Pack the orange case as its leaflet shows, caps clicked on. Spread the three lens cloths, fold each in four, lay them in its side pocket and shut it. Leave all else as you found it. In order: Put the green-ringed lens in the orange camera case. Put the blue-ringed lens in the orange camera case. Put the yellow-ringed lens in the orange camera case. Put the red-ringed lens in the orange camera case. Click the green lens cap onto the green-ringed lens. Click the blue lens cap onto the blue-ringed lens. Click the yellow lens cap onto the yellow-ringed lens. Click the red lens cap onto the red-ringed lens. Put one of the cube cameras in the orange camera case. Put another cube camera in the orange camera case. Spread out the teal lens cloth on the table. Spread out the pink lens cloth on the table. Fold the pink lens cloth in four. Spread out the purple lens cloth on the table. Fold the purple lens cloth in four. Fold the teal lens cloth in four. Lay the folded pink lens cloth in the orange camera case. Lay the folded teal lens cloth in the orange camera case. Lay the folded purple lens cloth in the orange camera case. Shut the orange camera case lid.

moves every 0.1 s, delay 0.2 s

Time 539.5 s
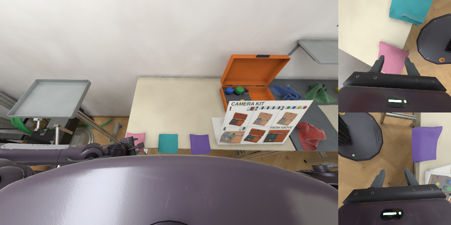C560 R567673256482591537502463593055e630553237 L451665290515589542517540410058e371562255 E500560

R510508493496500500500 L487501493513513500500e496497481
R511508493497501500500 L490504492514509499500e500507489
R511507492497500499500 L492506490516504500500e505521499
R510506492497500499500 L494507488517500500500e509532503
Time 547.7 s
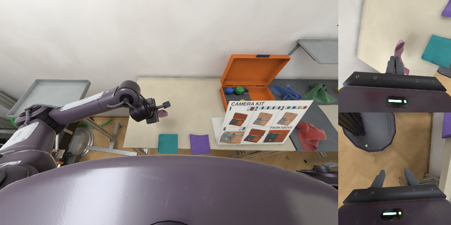C560 R582685246485597520502480598055e630551236 L485633331513586549523546414003e402579292 E500560

L524496516499493500500e535474529
L525495516499492500500e536476525
L525495515499492499500e535477520
L524495514500493499500e533480515
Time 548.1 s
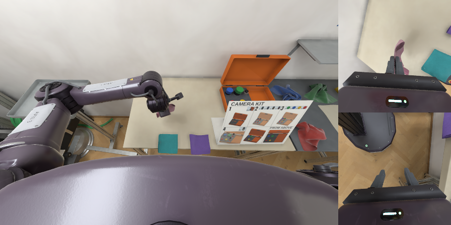C560 R582685246485597520502480598055e629551236 L496632339507587549532544417003e418568305 E500560

L521496513500494500500e532483511
L517496511499495500500e527484508
L513497508499496499500e520482506
L509498505500498499500e513486504
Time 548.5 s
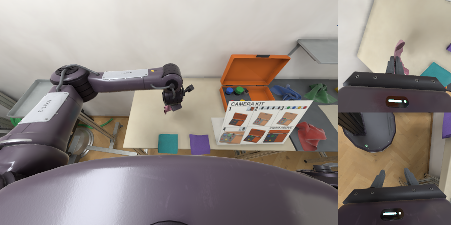C560 R582685246485597520502480598055e629551236 L506630345502587549541544420003e431559311 E500560

L505498502500499500500e511492502
Le506495501
L500499499
hold
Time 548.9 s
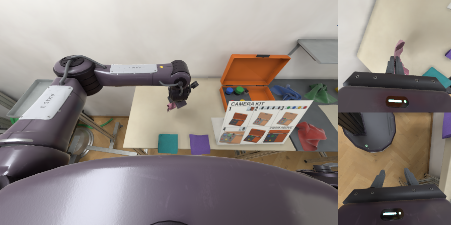C560 R582685246485597520502480598055e629551236 L509630347501588548543543421003e436555312 E500560

hold
hold
hold
L498499499
L498498498
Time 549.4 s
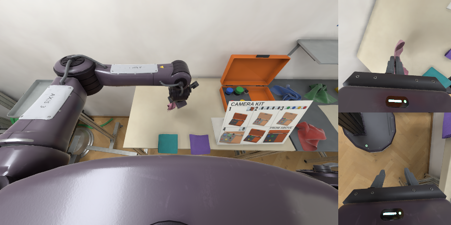C560 R582685246485597520502480598055e629551236 L509630347502588548543543421003e436555312 E500560

hold
hold
hold
hold
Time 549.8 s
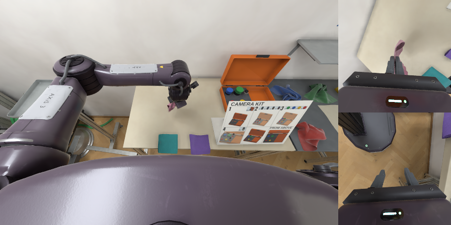C560 R582685246485597520502480598055e629551236 L509630347502588548543543420003e436555312 E500560

hold
hold
hold
hold
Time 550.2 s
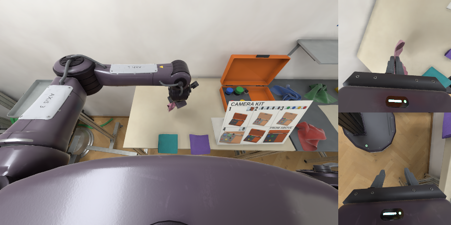C560 R582685246485597520502480598055e629551236 L509630347502588548543543421003e436555312 E500560

B502497497
B508491493
L500500500 B515484487
B520478482
B525473477
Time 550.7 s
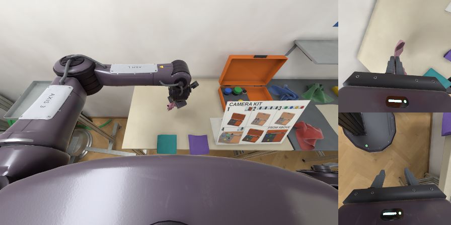C560 R583685247485597521502479598055e631551238 L510629347502587549543543421003e437555313 E500560

B530468474
B534463470
B537459466
B540455463
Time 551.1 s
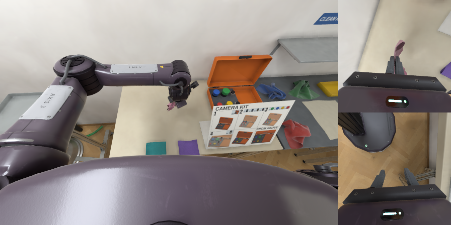C560 R583685246485597520502480598055e630551237 L509630347502588548543543420003e436555312 E500560

B543452461
B545450459
B545450459
B545450459
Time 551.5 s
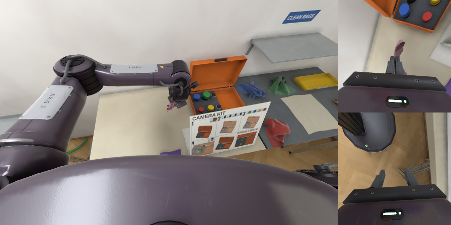C560 R582685246485597520502480598055e630551236 L509630347502588548543543420003e436555312 E500560

B545450459
B544451459
B542453461
B539456464
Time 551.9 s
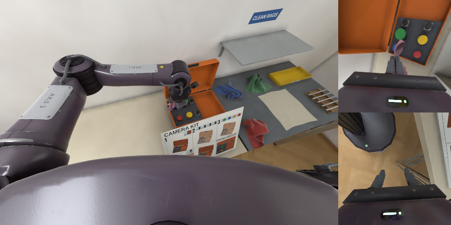C561 R582685245485597520502480598055e629551236 L509630346502588548543543420003e436555311 E500560

B536460468
B532465471
B528469474
B524474479
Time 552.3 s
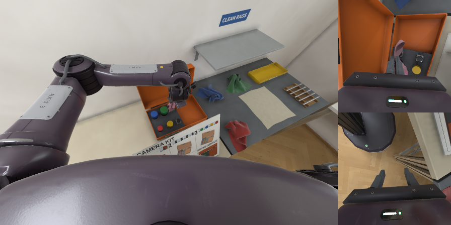C561 R581685245485597520502480598055e628551236 L508630346501588548543543420003e434555311 E500560

B519481484
B512487489
B506493493
L497498497501500499500
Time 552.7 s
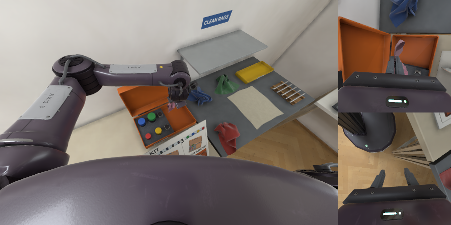C561 R581685245485597520502480598055e628551235 L508630346501588548543543420003e434554311 E500560

hold
hold
hold
hold
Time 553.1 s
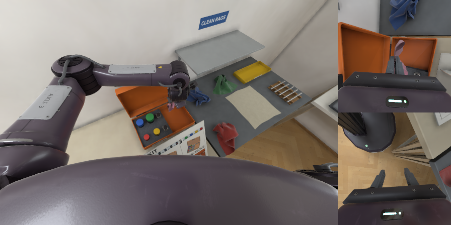C560 R582685246485597520502480598055e630551237 L508629347502587549543544421003e435555312 E500560

hold
hold
hold
hold
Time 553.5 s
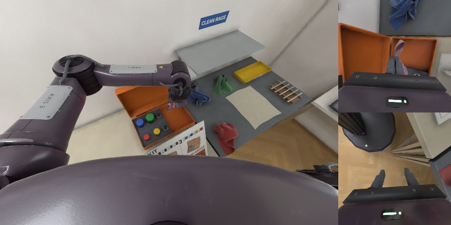C560 R582685246485597520502480598055e629551236 L509630347502587549543543421003e435555311 E500560

hold
hold
hold
hold
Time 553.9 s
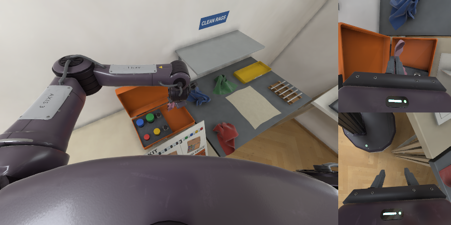C560 R582685246485597520502480598055e629551236 L509630347502587549543543421003e435555312 E500560

hold
hold
hold
hold
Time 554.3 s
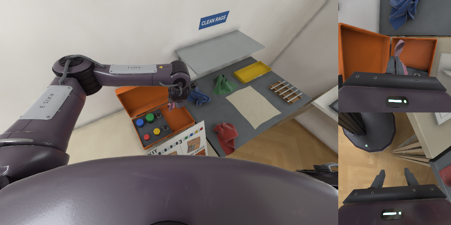C560 R582685246485597520502480598055e629551236 L509630347502587549543543421003e435555312 E500560

hold
hold
hold
hold
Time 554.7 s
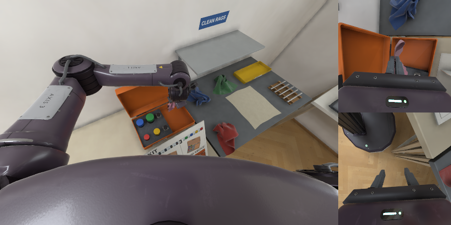C560 R582685246485597520502480598055e629551236 L509630347502587549543543421003e435555312 E500560

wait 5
L499501499
L498504500e501495501
L496508502
L495510504499500499500
L494514504
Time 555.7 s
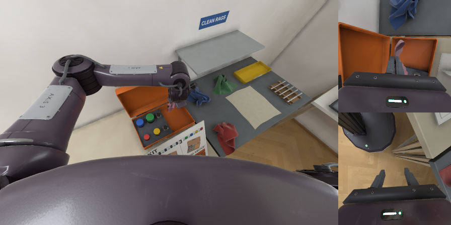C560 R582685246485597520502480598055e629551236 L508631347502587549543543421003e435554312 E500560

L494516505499500499500
L494517504
L495517503499500500500
L497517502
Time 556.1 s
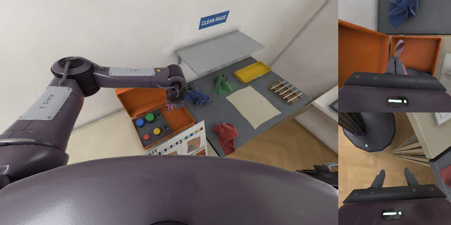C560 R582685246485597520502480598055e629551236 L506638350503588547543541420003e432557311 E500560

L498517501
L499517499500500499500
L501517496
L502516492499500499500
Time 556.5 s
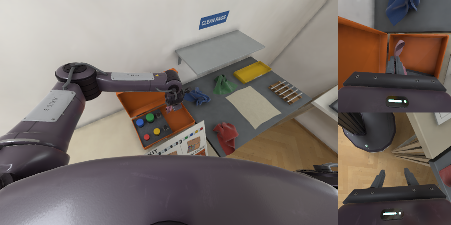C560 R582685246485597520502480598055e629551236 L505646351503589546544541420003e432561310 E500560

L504515490498500499500
L505515489498500499500
L505514489498500498500e505505499
L505514488497500498500
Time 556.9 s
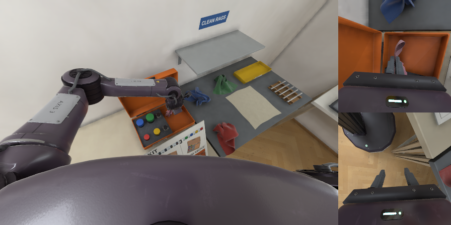C560 R582685246485597520502480598055e629551236 L507653348504589545544538419003e434565310 E500560

L505514488
L505515488498500499500
L505515488497500498500
L505515488496500498500
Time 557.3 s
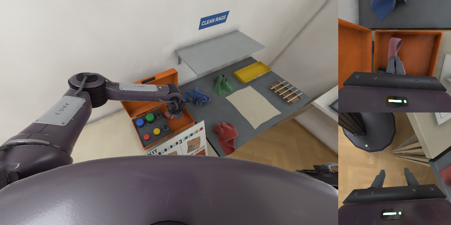C560 R582685246485597520502480598055e629551236 L510660343505591541545535418003e436569309 E500560

L504515488496500498500
L504514489496500497500
L505514488496500497500
L504513489497500498500
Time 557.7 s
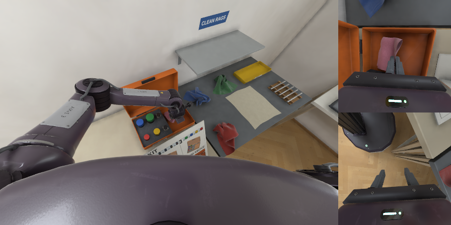C560 R582685246485597520502480598055e629551236 L512667338508593536546529416003e437573307 E500560

L504511491497500498500
L503508493
L501504496499501499500
L500502498
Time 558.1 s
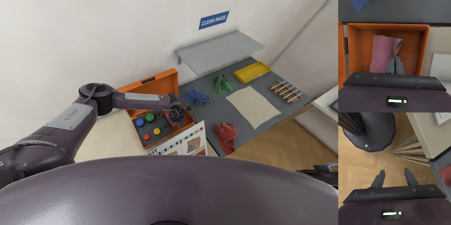C560 R582685246485597520502480598055e629551236 L514673334511594531547523415003e438576306 E500560

L499500499
hold
hold
L499499499
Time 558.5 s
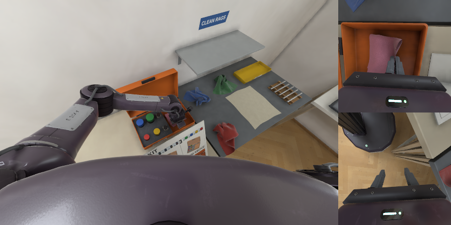C560 R582685246485597520502480598055e629551236 L515674334512594531546522414003e438577306 E500560

hold
hold
L499499500
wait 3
L500500498
L501500496499499499500
L502499494498499499500
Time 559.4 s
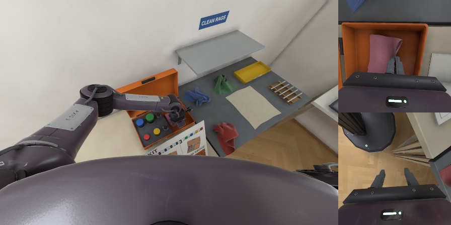C560 R582685246485597520502480598055e629551236 L515674334512594531546522414003e438577306 E500560

L502499493497500499500
L503500492497500498500e502499501
L503500492497500498500
L503499492497500498500
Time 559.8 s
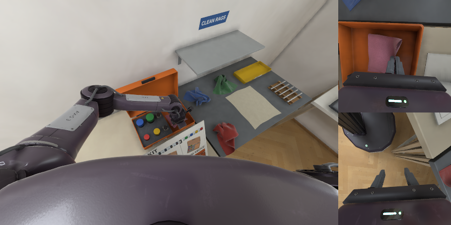C560 R582685246485597520502480598055e629551236 L516674331513595527547518414003e438577306 E500560

L503500492497500498500
L501500493497500499500
L501499496498500499500
L500499498
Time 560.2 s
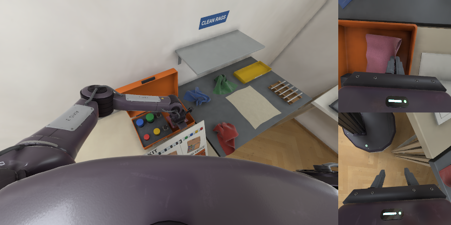C560 R582685246485597520502480598055e629551236 L518674328515596522548513413003e438577306 E500560

hold
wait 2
L500499499500500500517
hold
hold
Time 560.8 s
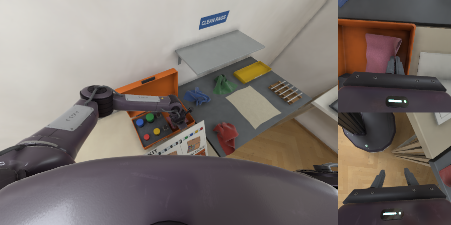C560 R582685246485597520502480598055e629551236 L518674328516596522548512413003e437577306 E500560

hold
hold
hold
L499498500
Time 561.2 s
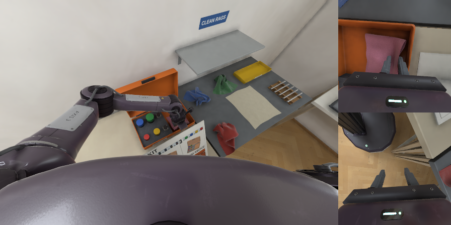C560 R582685246485597520502480598055e629551236 L518674328516596522548512413020e438577306 E500560

L498496500
L498491500501500500500
L499485500
L499479499
L499473498
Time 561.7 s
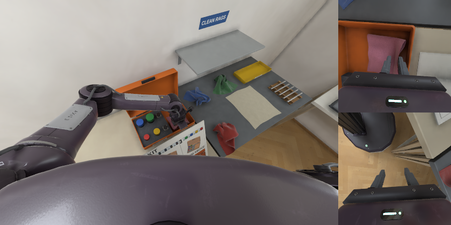C560 R582685246485597520502480598055e629551236 L518670328516596522548512413020e437576306 E500560

L495468499501500501500e495485505
L488465501503500502500e492481506
L483464504505500503538e489481505
L479465505506500503500e487481504
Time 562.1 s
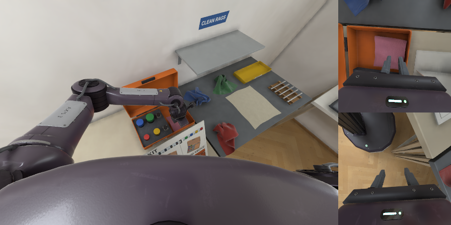C560 R582685246485597520502480598055e629551236 L515657328515596525548515413020e433569308 E500560

L476468504506500503500e484480503
L471474501505500503500e481480501
L468479498505500503500e479477500
L464485494504500503500e476480497
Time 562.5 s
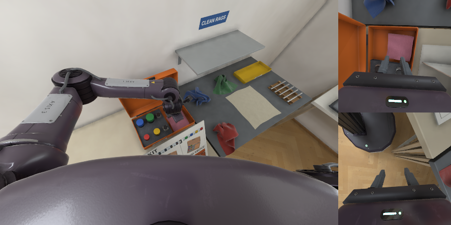C560 R582685246485597520502480598055e629551236 L505643330511594533547524415045e425561309 E500560

L461488492503500502500e472481493
L460490491503500502500e470476493
L460490490503500502500e471479489
L460490490503500502500
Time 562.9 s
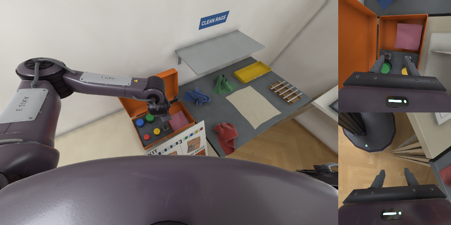C560 R582685246485597520502480598055e629551236 L489637327508592538546531417058e413551307 E500560

L460490490503500502500
L460490491503500502500
L460490491503500502500
L459490491504500502500
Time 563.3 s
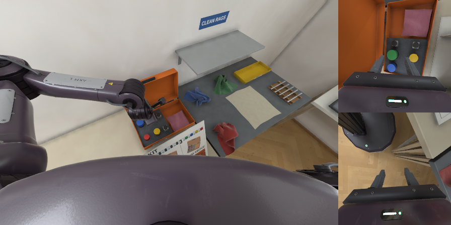C560 R582685246485597520502480598055e629551237 L471633324505590543545536418058e397547298 E500560

L462491491503500502500
L467492492503500501500
L472493493503500501500
L477495494
